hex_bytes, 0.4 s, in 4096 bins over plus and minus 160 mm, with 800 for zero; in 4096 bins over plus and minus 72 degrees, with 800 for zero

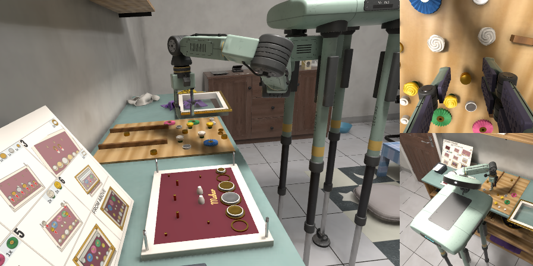R -71 269 967, 0 100 -1, -97 0 -25, 40. Base. Camera 383, -2 35 94, 100 5 0

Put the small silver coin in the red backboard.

39B86E8437FB7F57C2AA3800800800
